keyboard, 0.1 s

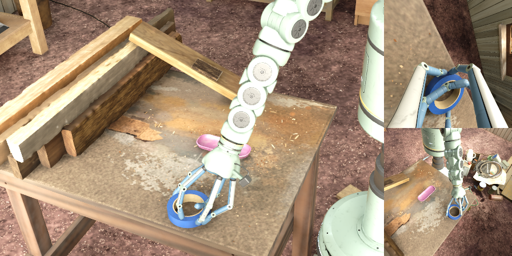R -58 1068 1013, -42 85 -32, -87 -29 40, 99, tips 0 -14 191, 14 -5 191, 26 36 192, -64 88 188, 33 11 144. Camera 1086, -4 61 79, 100 7 0

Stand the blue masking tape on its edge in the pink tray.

> r6 x15
